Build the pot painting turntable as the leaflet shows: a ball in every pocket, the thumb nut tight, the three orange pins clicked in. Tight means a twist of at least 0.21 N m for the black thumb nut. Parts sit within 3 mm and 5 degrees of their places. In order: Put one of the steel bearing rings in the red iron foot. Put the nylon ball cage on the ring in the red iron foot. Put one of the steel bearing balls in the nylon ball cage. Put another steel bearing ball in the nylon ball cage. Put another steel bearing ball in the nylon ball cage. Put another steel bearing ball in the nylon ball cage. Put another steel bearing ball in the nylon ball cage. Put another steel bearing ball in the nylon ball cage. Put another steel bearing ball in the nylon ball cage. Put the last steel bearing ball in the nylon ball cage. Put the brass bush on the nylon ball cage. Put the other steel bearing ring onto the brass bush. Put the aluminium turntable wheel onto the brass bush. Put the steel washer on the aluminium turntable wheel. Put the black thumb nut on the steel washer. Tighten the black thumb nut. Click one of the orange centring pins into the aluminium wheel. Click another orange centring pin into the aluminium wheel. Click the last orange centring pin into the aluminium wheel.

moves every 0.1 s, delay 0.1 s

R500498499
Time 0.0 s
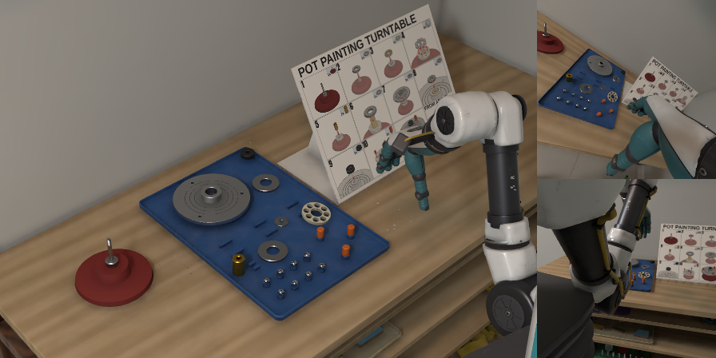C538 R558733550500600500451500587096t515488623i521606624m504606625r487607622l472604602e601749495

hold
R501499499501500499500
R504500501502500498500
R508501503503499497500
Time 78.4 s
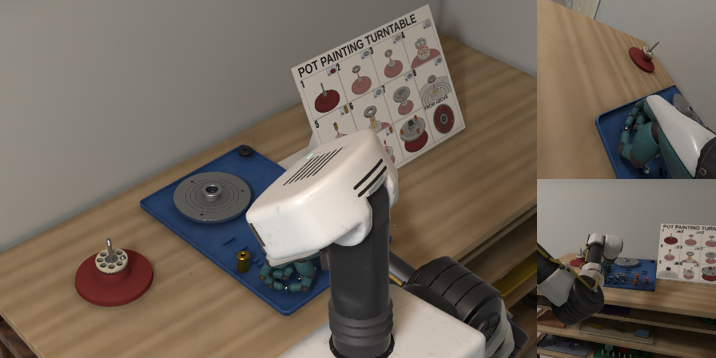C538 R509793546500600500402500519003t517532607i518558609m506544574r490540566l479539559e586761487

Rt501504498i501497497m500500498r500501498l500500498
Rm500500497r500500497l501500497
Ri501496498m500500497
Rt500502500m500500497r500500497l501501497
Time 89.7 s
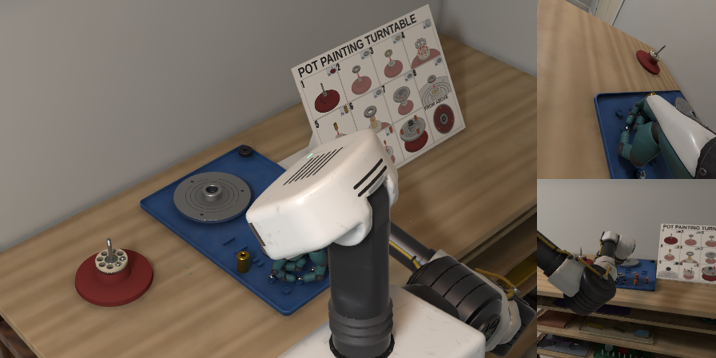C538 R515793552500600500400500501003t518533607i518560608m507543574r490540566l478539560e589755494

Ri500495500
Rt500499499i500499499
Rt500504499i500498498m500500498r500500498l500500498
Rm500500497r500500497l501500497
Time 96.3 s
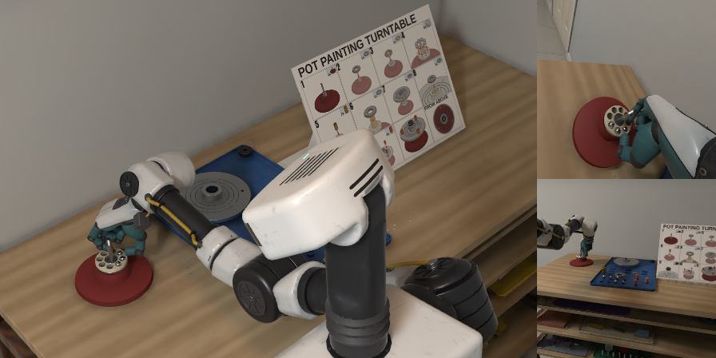C538 R432782559500600500402500521011t517529606i517566608m507544574r490540566l478539559e504738493

R511499493
R511498493
R510495494m499500501
R506484496
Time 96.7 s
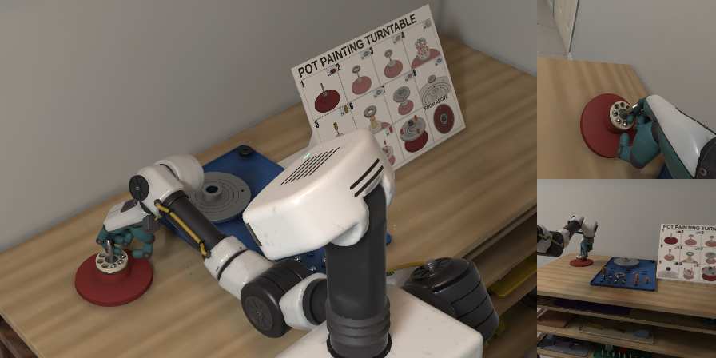C538 R437782557499600500402499521010t517529606i517565608m507544574r490540566l479539559e507744491

R504471497
R508456498
R518451498
R533457498500498499500
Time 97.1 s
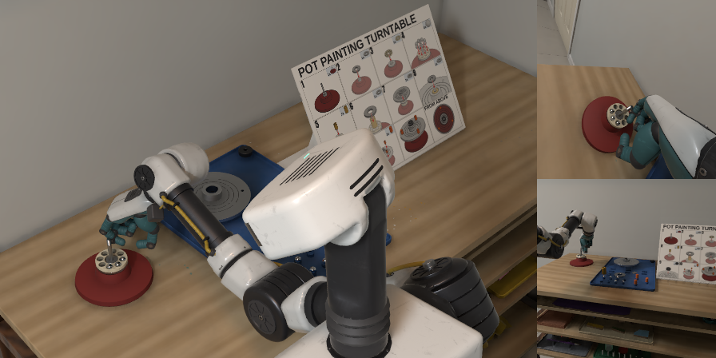C538 R440768557499600500402499521010t517529606i517565608m506544574r490540566l479539559e507743492

R546469496500495499500
R556483495499494499500
R560492495499494500500
R560498496499495500500
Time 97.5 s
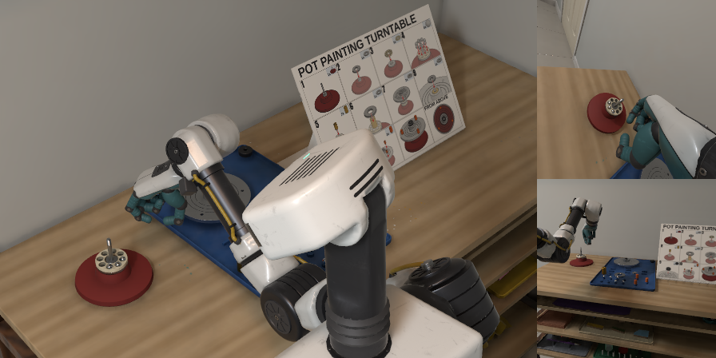C538 R457760556500600501401500515010t517529606i517565608m506544574r490540566l479539559e520750496

R560499496500495500500
R560499496499495499500
R560499495499494499500
R559499496499494500500
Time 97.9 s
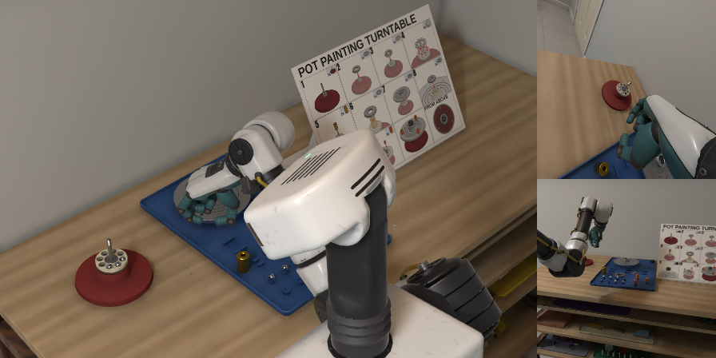C538 R483760554500600501400500508010t517529606i517565608m506544574r490540566l479539559e544756501

R555499496499495500500
R544499496499496500500
R530499496
R515499497
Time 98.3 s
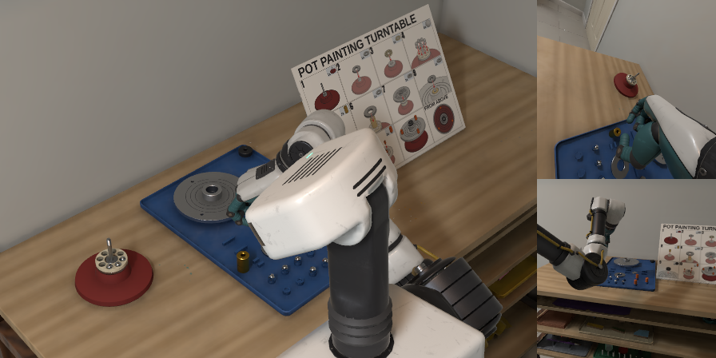C538 R499760553500600501400500502010t517529606i517565608m506544574r490540566l479539559e570752504

hold
hold
hold
hold
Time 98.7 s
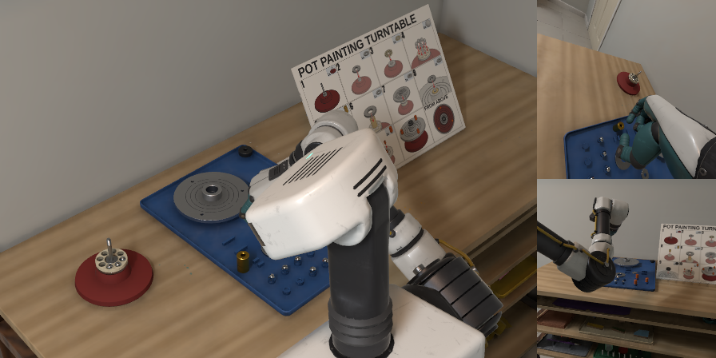C538 R502760553500600500400500502010t517529606i517565608m506544574r490540566l479539559e573751504

hold
hold
R500498499
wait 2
R500506499
R500518499
R500534499
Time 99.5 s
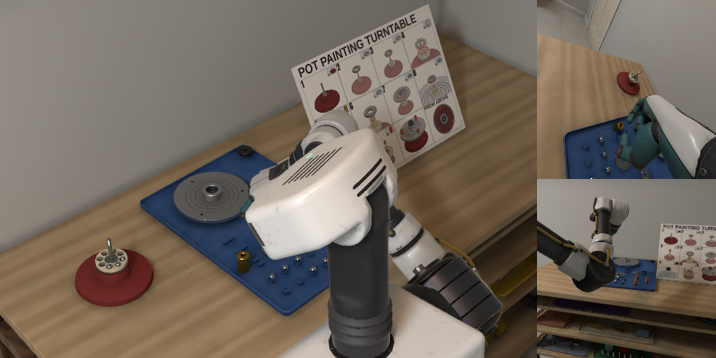C538 R502762553500600500400500502010t517529606i517565608m506544574r490540566l479539559e573752503

R500547499
R500550499
R500545499
R500534499
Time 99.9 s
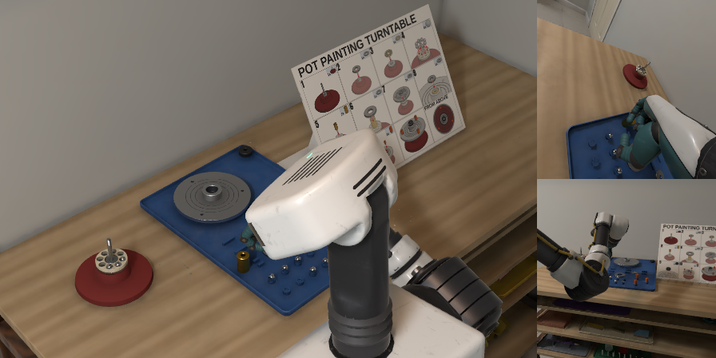C538 R502782554500600500400500502010t517529606i517565608m506544574r490540566l479539559e572759497

R500528499
R500521499
R500515499
R500509498
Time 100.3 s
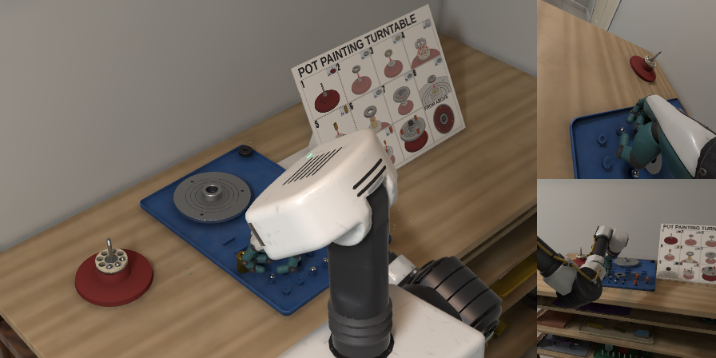C538 R502791554500600500400500502010t517529606i517565608m506544574r490540566l479539559e571762493

R500503498
hold
hold
hold
